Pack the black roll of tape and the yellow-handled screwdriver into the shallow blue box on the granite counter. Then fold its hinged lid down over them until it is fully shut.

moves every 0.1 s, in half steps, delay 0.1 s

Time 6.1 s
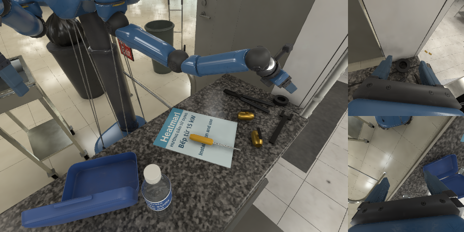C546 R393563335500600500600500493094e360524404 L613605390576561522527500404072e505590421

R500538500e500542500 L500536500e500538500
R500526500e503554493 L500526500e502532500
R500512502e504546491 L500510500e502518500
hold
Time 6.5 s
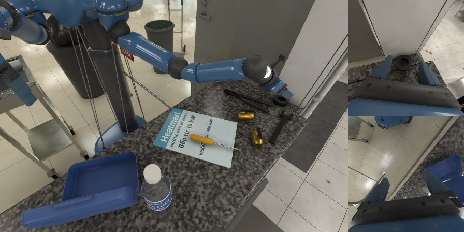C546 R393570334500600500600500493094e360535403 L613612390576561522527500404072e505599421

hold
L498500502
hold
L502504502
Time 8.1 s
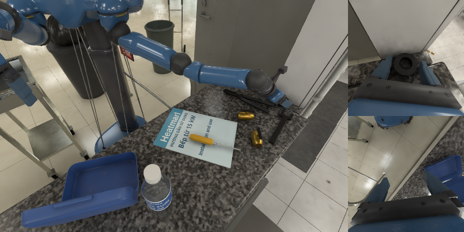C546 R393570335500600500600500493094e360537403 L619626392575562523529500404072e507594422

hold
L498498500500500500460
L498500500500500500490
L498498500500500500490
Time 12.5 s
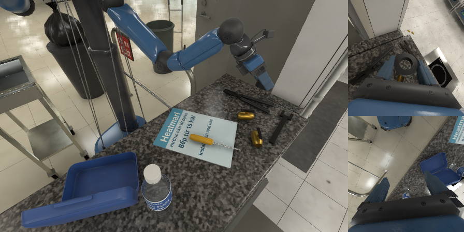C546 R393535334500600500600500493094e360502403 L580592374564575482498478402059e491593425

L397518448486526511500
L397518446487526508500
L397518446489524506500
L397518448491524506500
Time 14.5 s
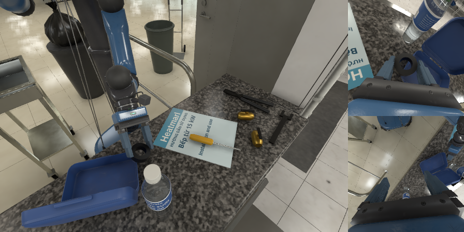C546 R393535334500600500600500493094e360502403 L471610317525568431422473444059e444616421

L437504465501524471500
L448506471501522473500
L459506477502520477500
L475504488502512487500
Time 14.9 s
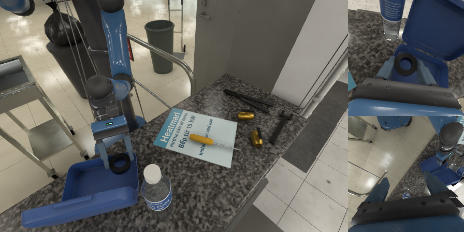C546 R393535334500600500600500493094e360502403 L458611309525564427409491460059e437616420

L491500496501504496500
hold
L500498502
L500498502500500500500
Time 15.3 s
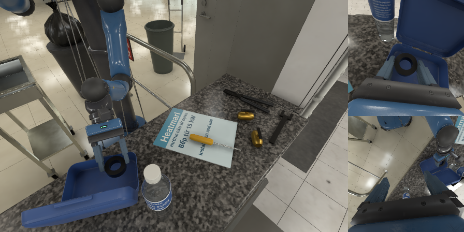C546 R393535334500600500600500493094e360502403 L456611308525563427407495463059e436616419

L489508496503506495500
L478522490506512491500
L478534490507512493500
L485544495506510499500
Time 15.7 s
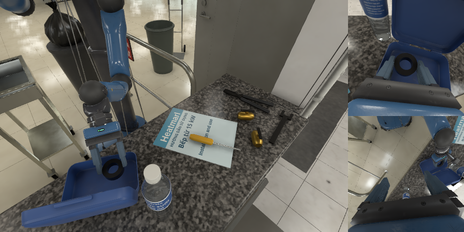C546 R393535334500600500600500493094e360502403 L453615307524565428405500468059e435616419

L494546499504506501500
L498540502502502502500
L500522502
L500506502
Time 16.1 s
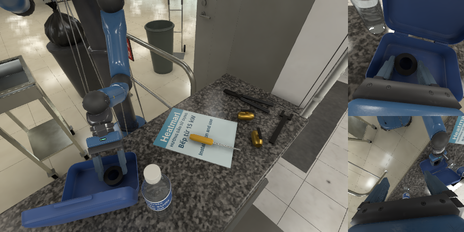C546 R393535334500600500600500493094e360502403 L451624306521567429404500472059e435617421

hold
hold
hold
hold
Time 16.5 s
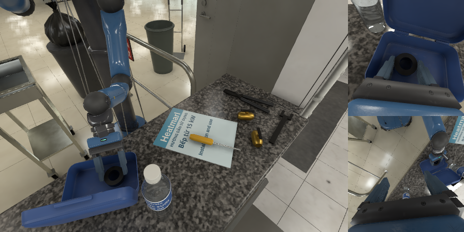C546 R393535334500600500600500493094e360502403 L451624306521567429404500472059e435617421

hold
hold
hold
L500498500500500500515
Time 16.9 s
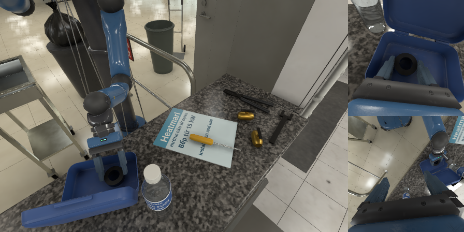C546 R393535334500600500600500493094e360502403 L452624306521567429404500472059e435617421

hold
hold
hold
hold
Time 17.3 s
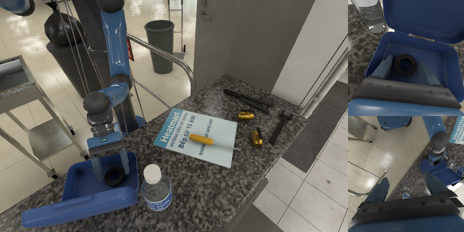C546 R393535334500600500600500493094e360502403 L452624306521567429404500472074e435617421

hold
L500488502
L500458502500498498500
L504440501500494500500
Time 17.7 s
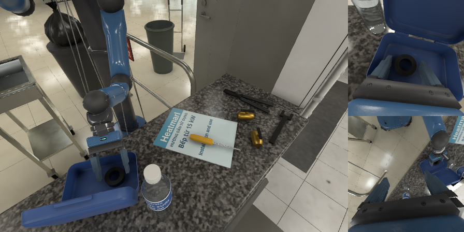C546 R393535334500600500600500493094e360502403 L452622307521567429404500472074e435617421

L507450505501490506500
L514466508503484514500
L520480511506480521500
L525484514509478527500
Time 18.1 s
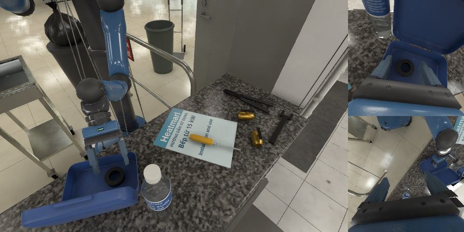C546 R393535334500600500600500493094e360502403 L454612308523569432407494463074e435614416

L532490517511478528500
L540492519511478526476
L551494525515478526500
L563496531517478523500
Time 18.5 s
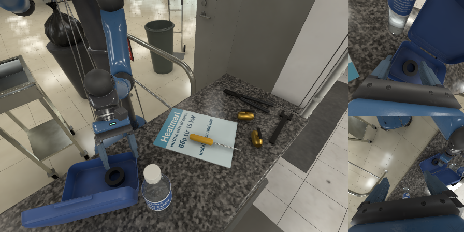C546 R393535334500600500600500493094e360502403 L462610311519579441418480447074e440610411

L576498535518476521500
L586500539519474517500
L595502542521474512500
L598504545520474509500
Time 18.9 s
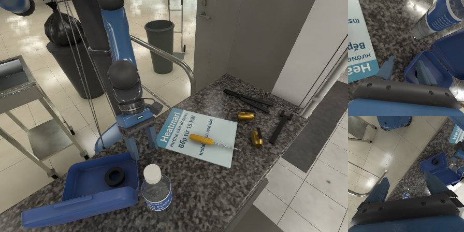C546 R393535334500600500600500493094e360502403 L479610319516589457433477429053e450605408

L600506547517476503500
L600508547514476499500
L600508545512476498500
L595510543509478496500
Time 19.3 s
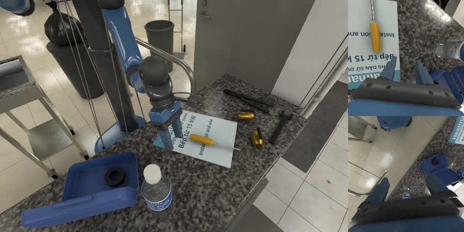C546 R393535334500600500600500493094e360502403 L501612329520594471448485416050e460600407

L587514541508480497500
L567510532504486497500
L533504516502494498500
hold
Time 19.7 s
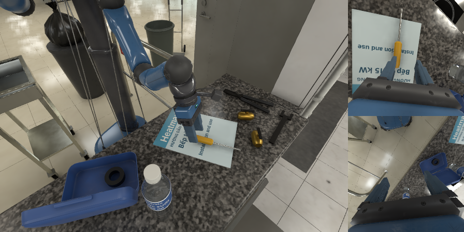C546 R393535334500600500600500493094e360502403 L518614337525594478459490409050e468598409

hold
hold
hold
hold
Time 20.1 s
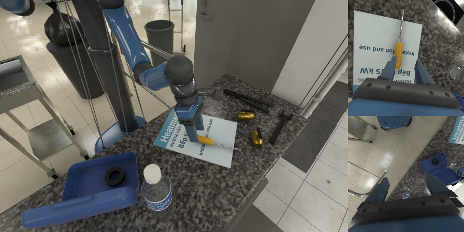C546 R393535334500600500600500493094e360502403 L518614337525594478459490409050e468598409

L498500500
hold
hold
hold
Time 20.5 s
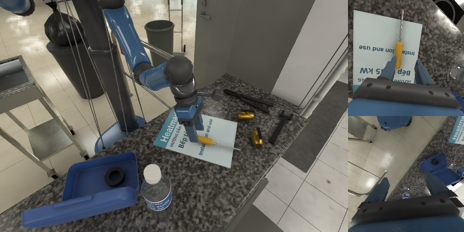C546 R393535334500600500600500493094e360502403 L518615337525594478459490409050e468598409

L520510511502494498500
L540524519501490496500
L537534515501492496500
L524538508501494496500
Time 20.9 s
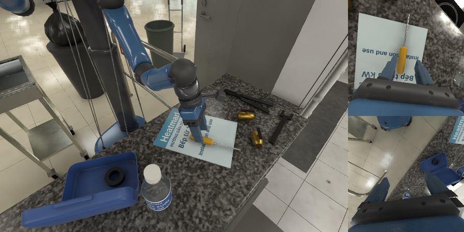C546 R393535334500600500600500493094e360502403 L523618339528594480463492407050e469599411

L513534502
L504528499500500500460
L502514498500500500460
L500506500500500500460
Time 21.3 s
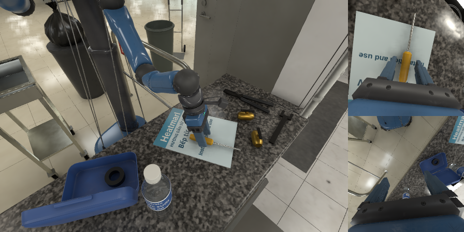C546 R393535334500600500600500493094e360502403 L526625340529594482465493407050e469601412

L500500500500500500460
L500500500500500500469
L500498500
hold
